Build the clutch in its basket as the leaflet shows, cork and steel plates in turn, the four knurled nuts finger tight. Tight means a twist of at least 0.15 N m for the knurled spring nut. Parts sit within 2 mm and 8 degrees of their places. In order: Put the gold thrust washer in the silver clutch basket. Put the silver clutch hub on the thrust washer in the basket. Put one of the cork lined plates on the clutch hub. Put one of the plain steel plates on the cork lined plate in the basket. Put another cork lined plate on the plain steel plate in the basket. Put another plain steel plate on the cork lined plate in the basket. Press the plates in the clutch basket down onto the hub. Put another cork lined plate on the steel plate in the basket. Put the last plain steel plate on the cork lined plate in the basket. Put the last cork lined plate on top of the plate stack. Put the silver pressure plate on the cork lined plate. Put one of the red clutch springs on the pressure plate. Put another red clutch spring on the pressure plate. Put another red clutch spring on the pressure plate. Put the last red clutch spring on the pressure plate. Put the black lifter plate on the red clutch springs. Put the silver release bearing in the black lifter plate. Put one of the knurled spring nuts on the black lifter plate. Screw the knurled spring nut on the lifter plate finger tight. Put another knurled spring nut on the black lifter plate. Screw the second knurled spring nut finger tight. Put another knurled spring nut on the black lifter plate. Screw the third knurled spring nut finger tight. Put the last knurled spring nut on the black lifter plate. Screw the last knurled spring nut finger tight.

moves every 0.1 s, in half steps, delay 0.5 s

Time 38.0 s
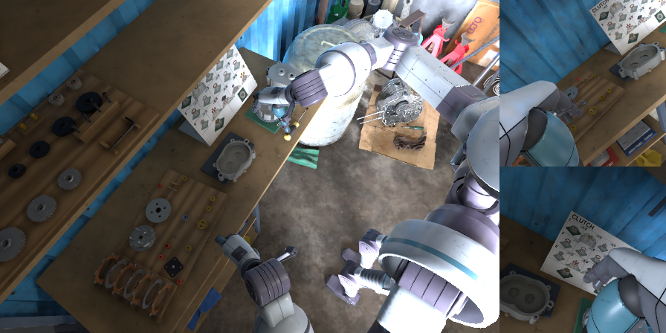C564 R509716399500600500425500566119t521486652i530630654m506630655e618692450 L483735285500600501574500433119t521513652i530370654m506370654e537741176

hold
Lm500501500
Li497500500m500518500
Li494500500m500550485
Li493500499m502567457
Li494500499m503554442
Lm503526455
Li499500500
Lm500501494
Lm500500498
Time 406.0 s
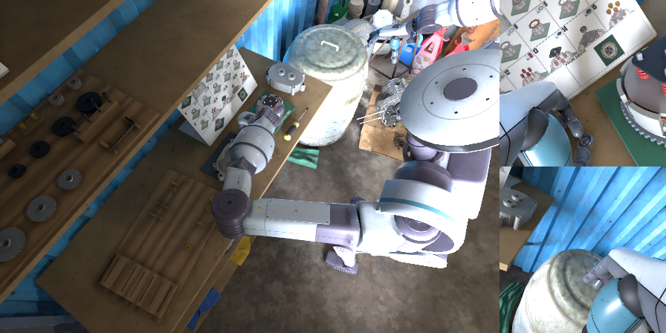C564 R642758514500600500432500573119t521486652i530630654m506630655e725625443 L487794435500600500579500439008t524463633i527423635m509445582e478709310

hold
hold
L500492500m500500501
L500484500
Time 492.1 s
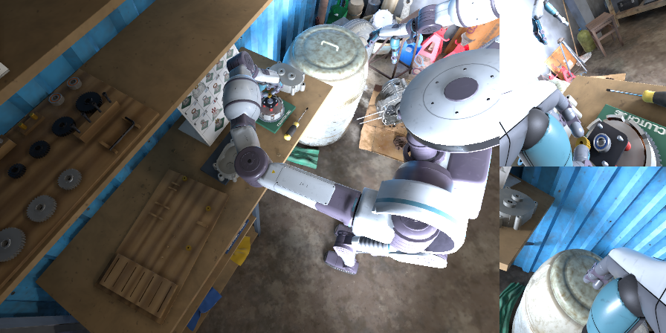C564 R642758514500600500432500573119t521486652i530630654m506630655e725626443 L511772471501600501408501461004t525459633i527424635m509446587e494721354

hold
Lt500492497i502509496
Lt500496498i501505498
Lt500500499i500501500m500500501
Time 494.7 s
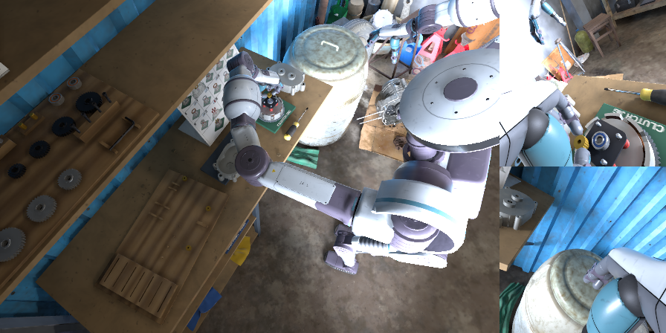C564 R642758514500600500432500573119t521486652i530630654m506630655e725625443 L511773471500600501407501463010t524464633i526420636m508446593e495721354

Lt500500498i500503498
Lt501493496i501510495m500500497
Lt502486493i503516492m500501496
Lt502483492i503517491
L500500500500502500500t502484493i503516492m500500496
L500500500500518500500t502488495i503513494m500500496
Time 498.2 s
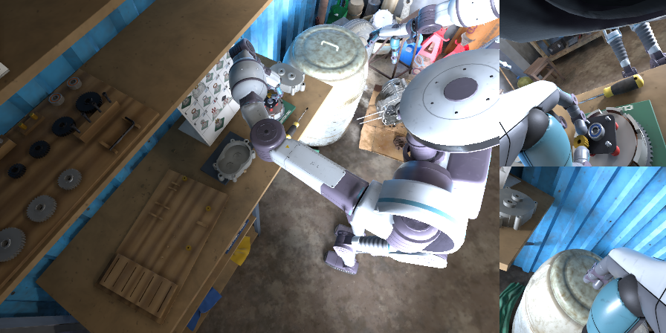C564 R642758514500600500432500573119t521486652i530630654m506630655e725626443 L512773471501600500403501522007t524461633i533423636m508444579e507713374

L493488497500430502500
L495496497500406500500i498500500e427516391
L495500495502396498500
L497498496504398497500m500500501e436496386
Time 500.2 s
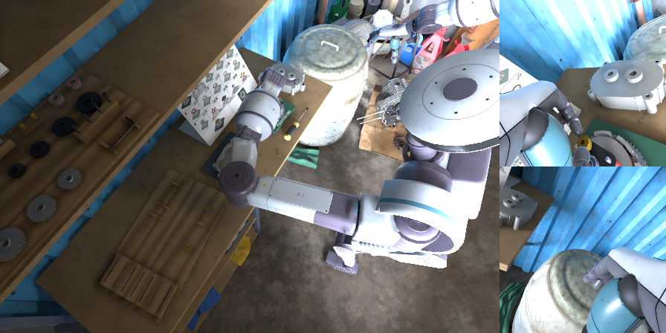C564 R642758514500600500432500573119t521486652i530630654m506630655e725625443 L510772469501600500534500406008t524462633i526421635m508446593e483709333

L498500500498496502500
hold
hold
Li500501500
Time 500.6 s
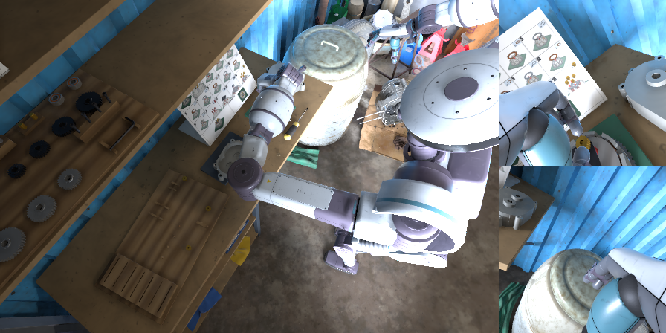C564 R642758514500600500432500573119t521486652i530630654m506630655e725626443 L511772469501600501575500434008t524462633i526421635m508446593e488720342

Lt500496500i500505500
hold
Lt500501500i500505500
Lt500499499i500501499
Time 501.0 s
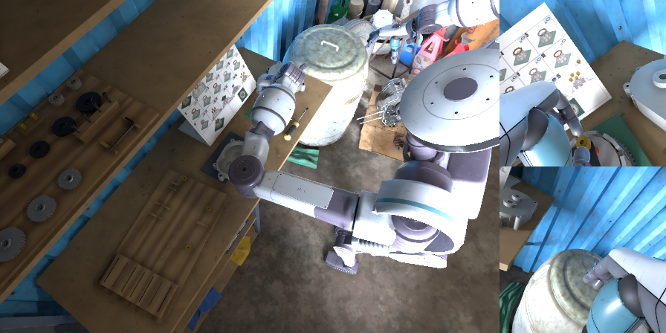C564 R642758514500600500432500573119t521486652i530630654m506630655e725626443 L511773469500600500580500440008t524462633i526421635m508446593e489720344

Lt501494497i501506497m500500497
Lt502488495i502510494m500501496
Lt502487495i502512494
L500500500500502500500t501487495m500500496
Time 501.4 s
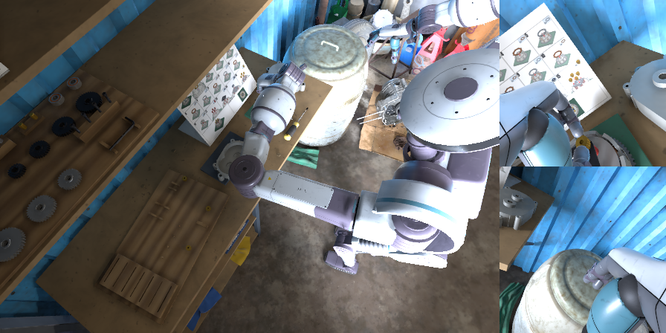C564 R642758514500600500432500573119t521486652i530630654m506630655e725626443 L511772469499600500580500440005t524461633i526424636m508446593e489720345

L500500500500520500500i502512495m500500496
L500500502500542500500t501487494m500500496e484492468
L500502502500570500500i502513494m500500496
L501502504500590498500t501487494m500500496e473474444
L500502502502590498500e475466452
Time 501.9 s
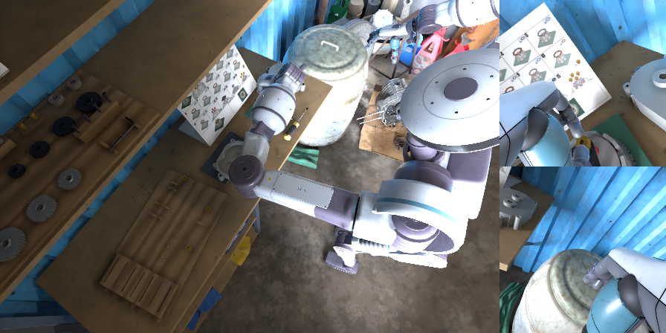C564 R642758514500600500432500573119t521486652i530630654m506630655e725626443 L511773469499600500580500440003t524460632i527425635m508447589e489720344

L501502504502582498500m500500497
L503504504502576498500
L503504504501572496500i503514493m500499498
L502504502501570496500
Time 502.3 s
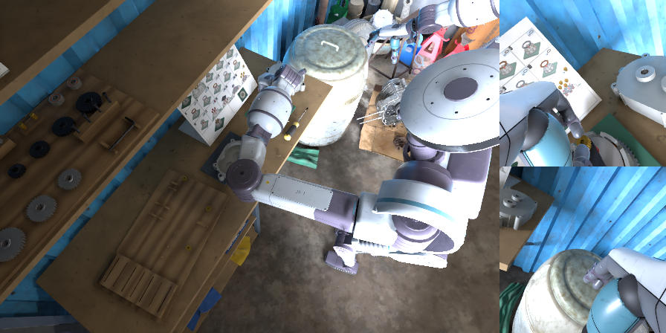C564 R642758514500600500432500573119t521486652i530630654m506630655e725626443 L511772469499600500566500425003t525459633i526425635m509447585e487719339

L502504502500570498500m500498498e509518519
L504504501500574498500
L506504501500576498500
L504504501500578498500t498488495
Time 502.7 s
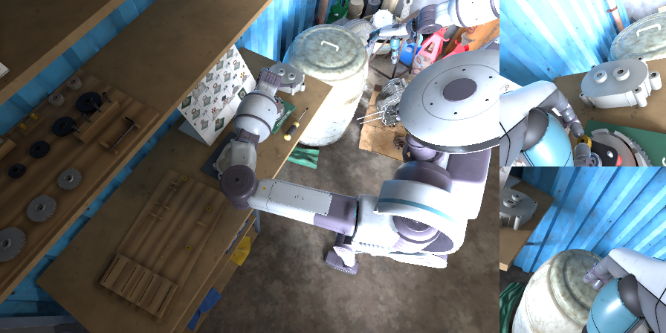C564 R642758514500600500432500573119t521486652i530630654m506630655e725625443 L510772470498600500505500400002t527458632i526425636m509446581e483714332

L504504501498570500500
L506504499498560500500
L506504497498538500500
L504506497
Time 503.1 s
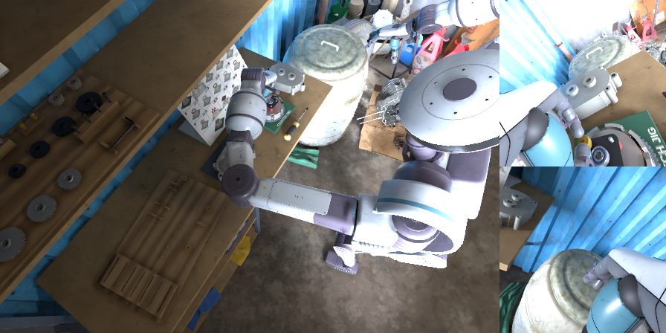C564 R642758514500600500432500573119t521486652i530630654m506630655e725625443 L510772471499600501456501410003t527458633i527425636m509444579e485717336

hold
hold
L502508498498518500500
L502508498498534500500
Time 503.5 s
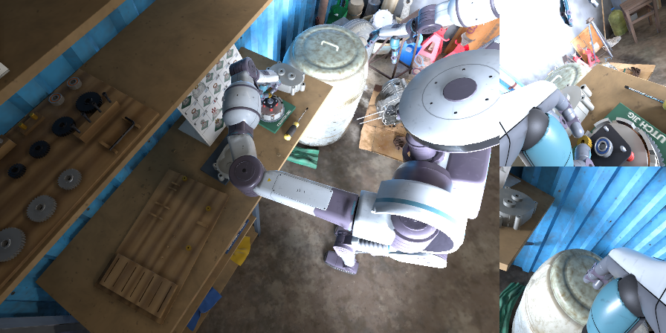C564 R642758514500600500432500573119t521486652i530630654m506630655e725625443 L511772471500600502419501441004t527459633i527425636m509444578e490721347

L502508498498528500500
hold
hold
hold
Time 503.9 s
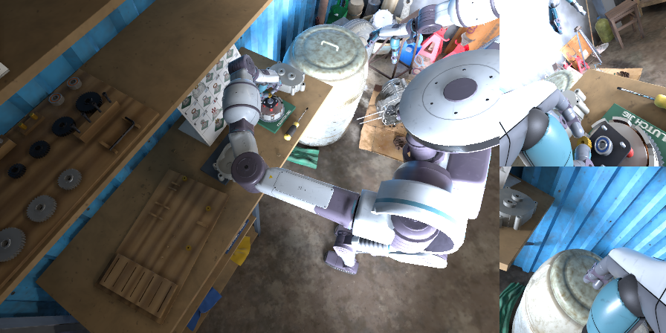C564 R642758514500600500432500573119t521486652i530630654m506630655e725625443 L511772471501600502416501446004t526459634i527425636m509444578e491722349

Lt499494497i501507497
Lt501500500i500501500
Lt500501500i500499500
L500506498t500501500
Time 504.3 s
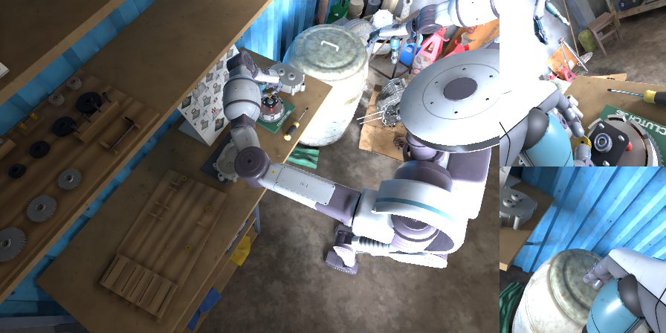C564 R642758514500600500432500573119t521486652i530630654m506630655e725625443 L511772471501600502408501461004t526459633i527425636m509444578e494721354

Lt500502500i500498500
Li500498500
Lt500504500i499496500
hold
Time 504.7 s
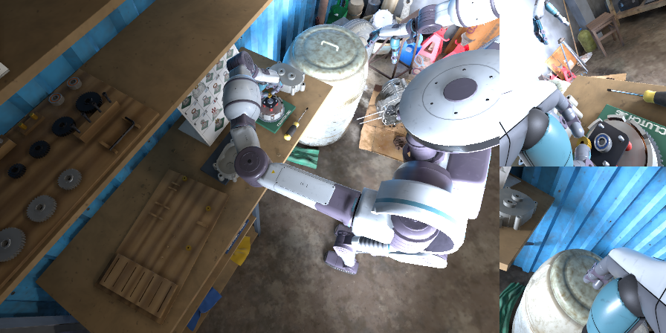C564 R642758514500600500432500573119t521486652i530630654m506630655e725625443 L511772471501600501408501461004t526459633i527425636m509444578e494721354

Lt500502500m500501503
Lt499500500m500501507
L500498500500490500500m500500507
L500494500500474500500m500500508
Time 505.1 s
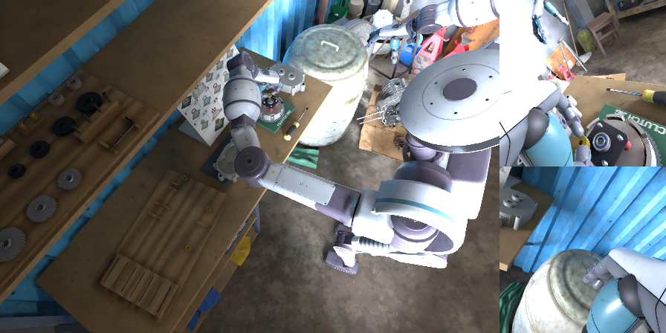C564 R642758514500600500432500573119t521486652i530630654m506630655e725625443 L511772471501600501408501461007t526461633i527423636m509444578e494722354

L500494500500462500500t499500500m500500507
L500500498500456500500m500501506e478498457
L500508498500466500500m500500504
L500510500502482500500
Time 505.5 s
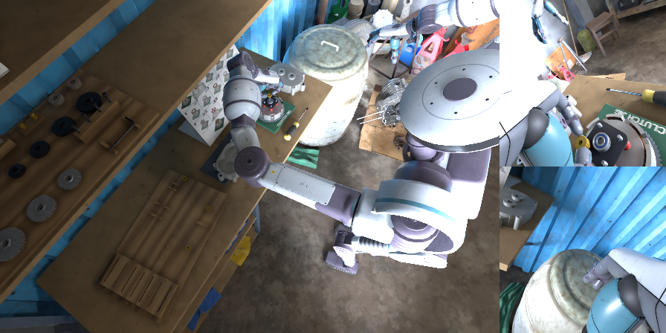C564 R642758514500600500432500573119t521486652i530630654m506630655e725625443 L511772471501600501408501461011t526464633i526420636m509445581e494722354

L500510502
L500506500
hold
hold
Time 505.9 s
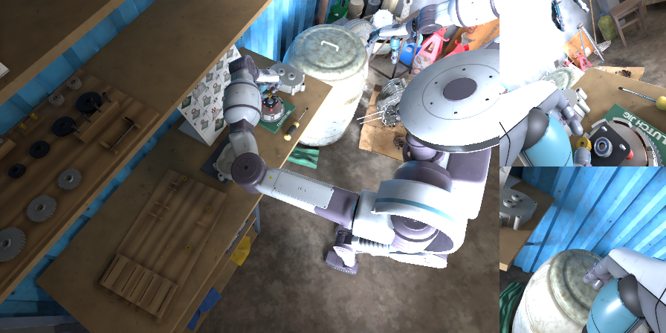C564 R642758514500600500432500573119t521486652i530630654m506630655e725625443 L511772471500600500420500440010t525463633i526420636m509446591e491722347

hold
Lt500497500i501504500
Lt500496500i501505500
Li501505500
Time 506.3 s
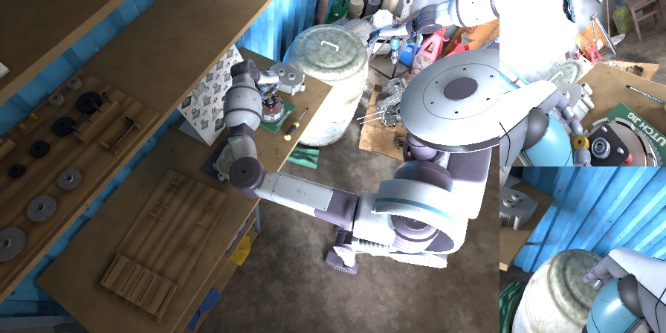C564 R642758514500600500432500573119t521486652i530630654m506630655e725626443 L511773471500600501425501434010t524463633i526420636m509445593e490723344

Lt500501500i500501500
Lt500496498i500505497m500500499
Lt501490495i502510494m500501496
Lt502486493i503514492
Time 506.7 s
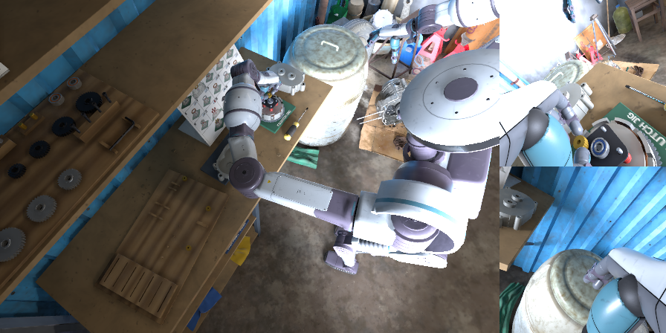C564 R642758514500600500432500573119t521486652i530630654m506630655e725626443 L511773471500600501425501434008t524462633i526422636m509445593e490723344

Lt501487494i502513494m500500496
L500498500500512500500t501486495i502514494m500500496
L500496500500536500500m500500496
L500498502498552500500t501486494m500500496
L503500504498558500500m500500496
L502498502498546500500e526484554
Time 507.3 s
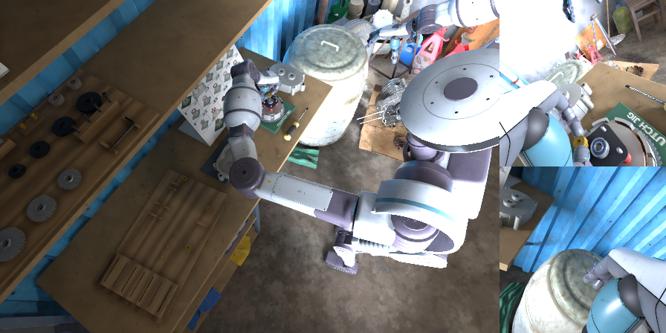C564 R642758514500600500432500573119t521486652i530630654m506630655e725626443 L511774471500600501425501434004t525460632i527425634m509446590e490723344

L502498500498524500500i503515492m500500496
L500498498498508500500
Lt499491496i502511494m500499497
Li502512494
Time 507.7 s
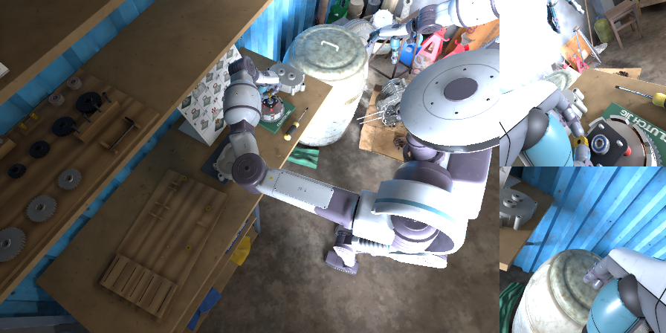C564 R642758514500600500432500573119t521486652i530630654m506630655e725626443 L511773471500600501413501451004t526459633i526424636m509446585e493723350

L502500500t499489495i502513492m500498499
L502500500500514500500t500488495i503515492
L502500500500530500500e514470532
L502500500500528500500
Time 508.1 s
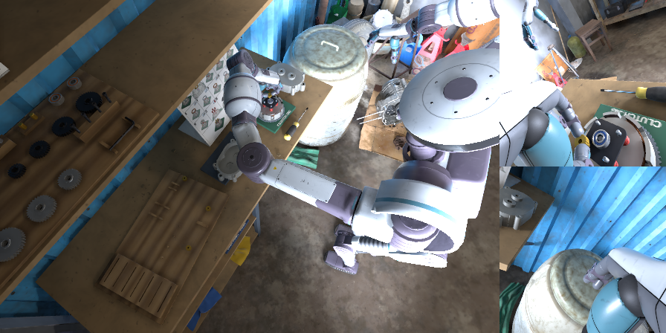C564 R642758514500600500432500573119t521486652i530630654m506630655e725625443 L511773471501600501404501470003t526459632i526425636m509446580e496721357

hold
hold
hold
Lt499492497i502509496
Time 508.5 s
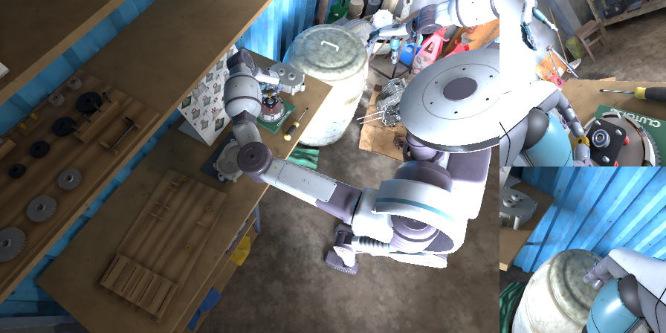C564 R642758514500600500432500573119t521486652i530630654m506630655e725625443 L511773471501600500404501474004t526459632i526425636m509444579e497721358

Lt500499499i500502499
Lt500501500i500499500
hold
Lt500501500i500499500
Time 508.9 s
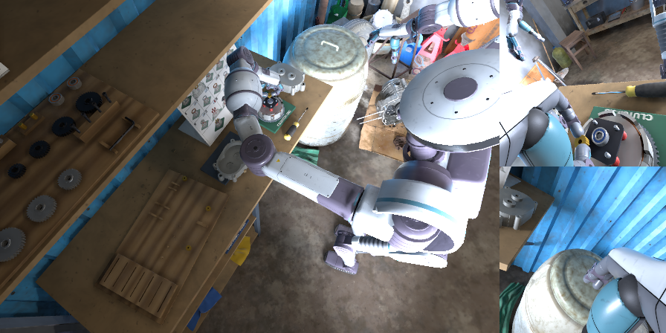C564 R642758514500600500432500573119t521486652i530630654m506630655e725625443 L511773471501600500401501485004t526459633i526425636m509444579e499717362

Lt500501500i500499500
Lt500504500i500497500
Li500497499
Lm500500501
Lt499500500m500501506
L500492500t498499500m500502509
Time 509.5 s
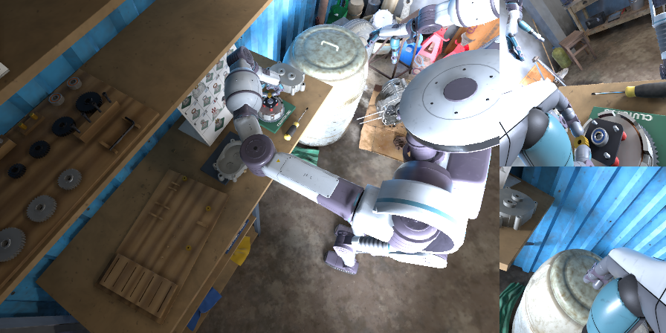C564 R642758514500600500432500573119t521486652i530630654m506630655e725625443 L511773471501600500401501486007t527461633i526423636m509444579e499717362

L500472500m500502509e494474499
L490458490500498502500m500500507e483460487
L465458466500492502500m500500505e468466459
L443470443500486500500m500500504e457484433
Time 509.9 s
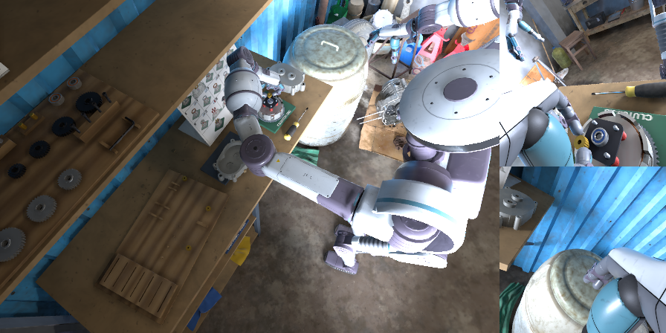C564 R642758514500600500432500573119t521486652i530630654m506630655e725625443 L511773471501600500401501486012t526464633i526420635m509444579e499717362

L433480433500482498500e455496421
L435490435500478498500e458502416
L441494442500470498500e461502411
L445496445500464498500e463502411
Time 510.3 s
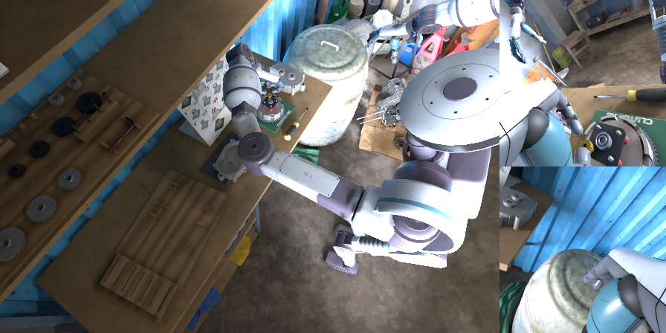C564 R642758514500600500432500573119t521486652i530630654m506630655e725625443 L510767470500600500401500485010t525463633i526420635m509446590e497713361

L443496443500462500500e467502406
L438498438500462500500e470500404
L433498433500462500500e475498399
L428500428500462498500e480498400
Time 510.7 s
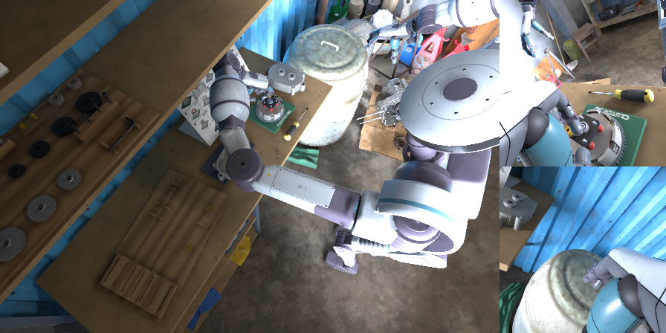C564 R642758514500600500432500573119t521486652i530630654m506630655e725626443 L497763457500600500404500470010t525463633i526420635m509446593e488711346

L425500424500462498500e484500399
L423502423500462500500e488500401
L422502421502464500500e490498402
L421502421502464500500e495494407
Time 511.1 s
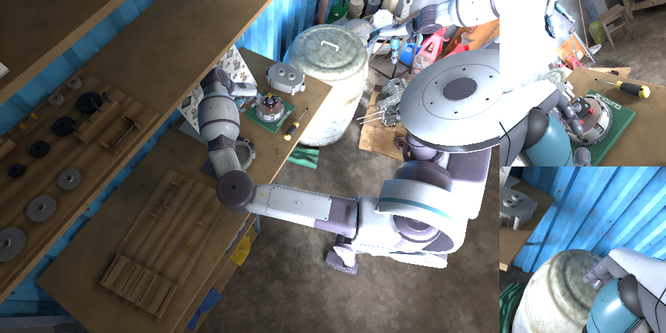C564 R642758514500600500432500573119t521486652i530630654m506630655e725625443 L485763445500600500416500446010t525463633i526420635m509446593e481711327

L421502421500466500500e499494415
L421500421500466500500e503494416
L422506421500464500500e505496418
L423506423500462500500e508494421
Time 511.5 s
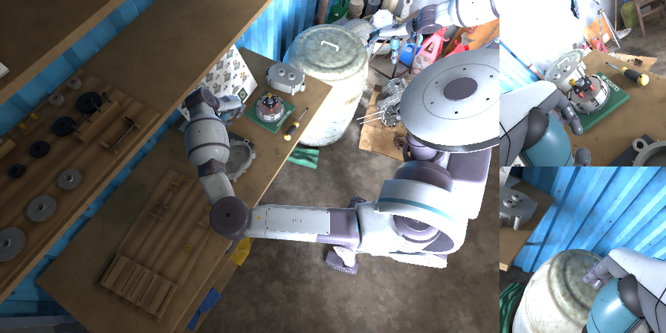C564 R642758514500600500432500573119t521486652i530630654m506630655e725626443 L469763429500600500434500425010t525463633i526420635m509446593e477710307

L426506426500462502500
L430508429500462502500
L435510435500462500500
L438512440500462500500e511490447
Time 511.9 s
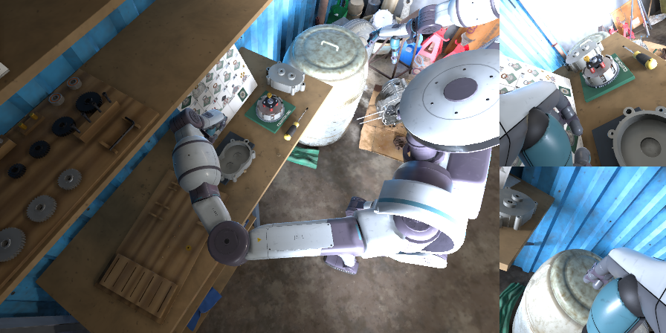C564 R642758514500600500432500573119t521486652i530630654m506630655e725626443 L455763415501600501452501412010t525463633i526420635m509446593e477709288

L443514443500462500500
L445514445498464502500
L445524443498466502500
L441532442500468502500
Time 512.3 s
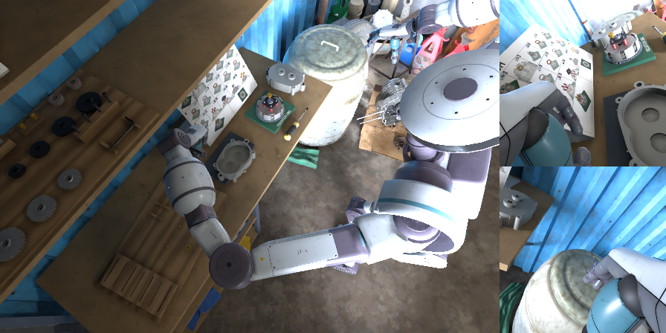C564 R642758514500600500432500573119t521486652i530630654m506630655e725626443 L437765397500600501482501402010t525463633i526420635m509446593e479709273

L441546442500472502500e511508470
L448556449500476502500e508510478
L468556467500480500500e506512487
L485546484500484500500
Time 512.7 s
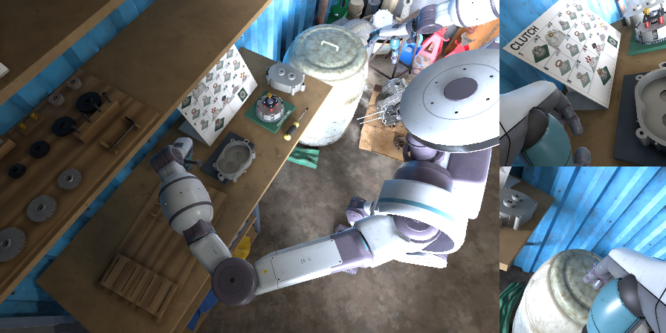C564 R642758514500600500432500573119t521486652i530630654m506630655e725626443 L427767387501600501505501400010t525463633i526420635m509446593e481707263

L495524497
hold
hold
hold
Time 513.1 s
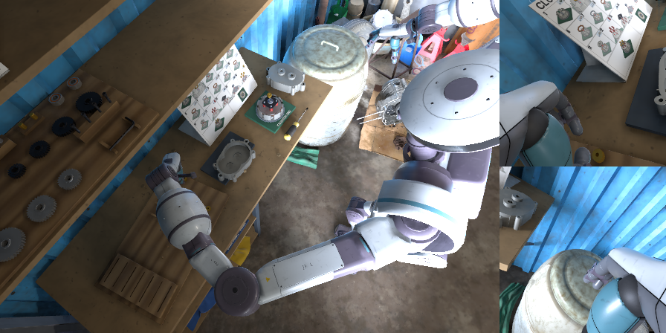C564 R642758514500600500432500573119t521486652i530630654m506630655e725626443 L414778374500600501527501404010t525463633i526420635m509446593e483709257

L505516505t499504501i499497500
L510532510
L512540510t500503500
L507532507
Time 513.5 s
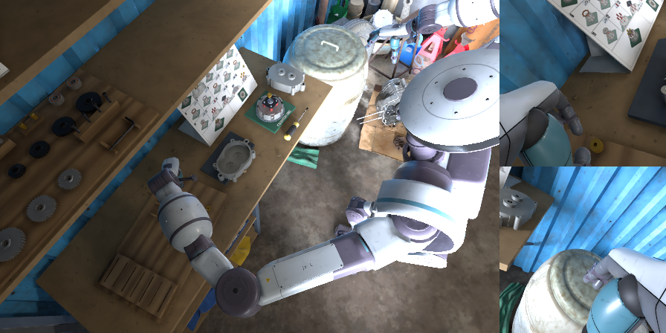C564 R642758514500600500432500573119t521486652i530630654m506630655e725625443 L413782373500600501532501405010t525463633i526420635m509446593e484711256

L505530503500498500500
L502524502
L500516502
hold
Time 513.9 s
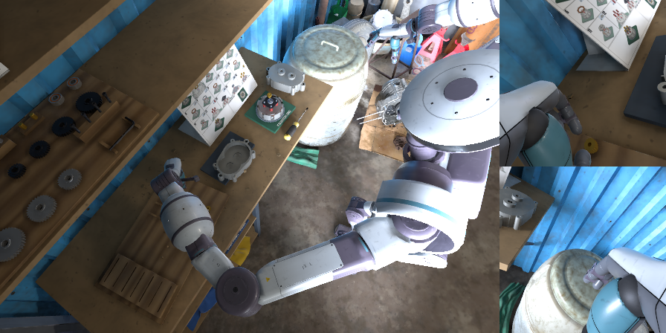C564 R642758514500600500432500573119t521486652i530630654m506630655e725626443 L414785374500600501532501405014t524466633i526418635m509446593e484712257

hold
hold
Lt500499500i500502500
Lt500495500i501505500
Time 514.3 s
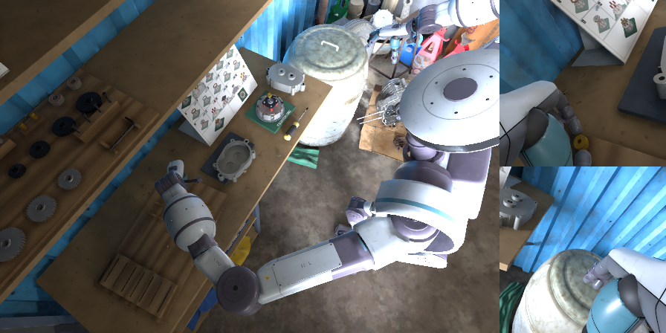C564 R642758514500600500432500573119t521486652i530630654m506630655e725625443 L415792375500600500533500406015t524467633i526417635m509446593e484715258

hold
Li501505500
Li501505500
Li500505500
Lt500503500i500502500
Lt500500499i500501499m500500499
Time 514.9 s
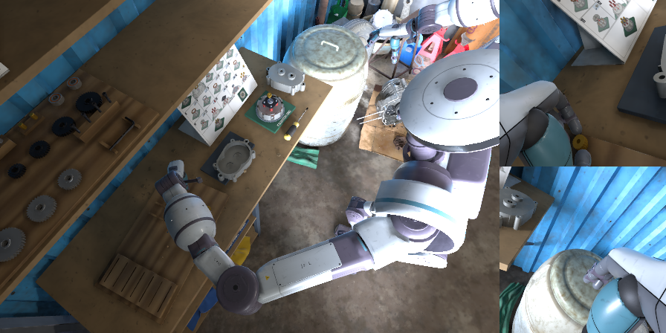C564 R642758514500600500432500573119t521486652i530630654m506630655e725625443 L415792376500600501533501406013t524466633i526419635m509446593e484716258

Lt500496498i500503498m500500496
Lt501494498i501505497
L500498500m500500496
L500494500t500494499i501507498m500500496
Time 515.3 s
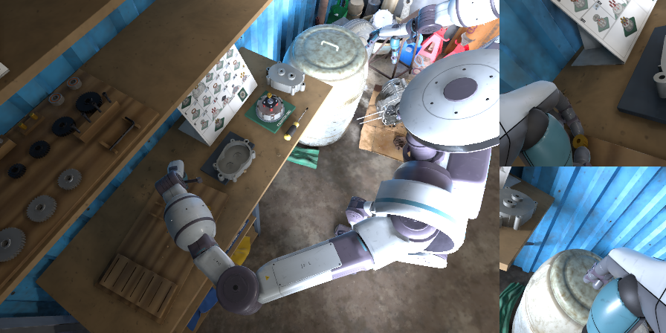C564 R642758514500600500432500573119t521486652i530630654m506630655e725625443 L415792376500600501533501406006t524462633i527425636m509446593e484716258

L500488500m500500496
L500480500t500494498m500500496e499484496
L500476500t501493498i501507497m500500496
L500470500m500500496
